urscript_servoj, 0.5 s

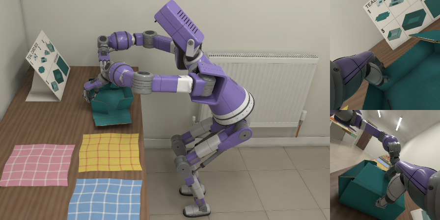R joints -56 132 90 63 154 -80 -88, 579 -182 111, -4 47 -88, -6 88 47, 77, tips 15 1 124, 21 93 125, 4 92 125, -12 94 122. L joints 136 18 -106 86 57 -65 80, 661 6 59, 10 0 -100, -100 0 -10, 0, tips 16 -39 124, 22 -52 125, 5 -51 123, -13 -49 121. Torso joints 268. Base. Camera 470 1662 1051, -11 -84 -54, -99 9 6
servoj([-0.9826, 2.2966, 1.5719, 1.0938, 2.6956, -1.3959, -1.5290]) # right
rq_move(51) # right
set_thumb([0.015, 0.001, 0.124]) # right
set_index([0.021, 0.093, 0.125]) # right
set_middle([0.004, 0.092, 0.125]) # right
set_ring([-0.012, 0.094, 0.122]) # right
servoj([2.3725, 0.3229, -1.8551, 1.5078, 1.0023, -1.1279, 1.4002]) # left
rq_move(255) # left
set_thumb([0.016, -0.039, 0.124]) # left
set_index([0.022, -0.052, 0.125]) # left
set_middle([0.005, -0.051, 0.123]) # left
set_ring([-0.013, -0.049, 0.121]) # left
set_torso([0.268])
set_base([0.000, 0.000, 0.0000])

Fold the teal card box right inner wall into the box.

servoj([-1.0160, 2.3028, 1.5710, 1.1171, 2.7055, -1.3541, -1.5480]) # right
rq_move(49) # right
set_index([0.021, 0.093, 0.126]) # right
set_middle([0.004, 0.094, 0.125]) # right
servoj([2.3634, 0.3207, -1.8606, 1.5079, 0.9992, -1.1241, 1.4037]) # left
set_thumb([0.015, -0.062, 0.114]) # left
set_index([0.019, -0.033, 0.116]) # left
set_middle([0.005, -0.045, 0.120]) # left
set_ring([-0.012, -0.045, 0.120]) # left
set_base([0.000, 0.000, 0.0002])
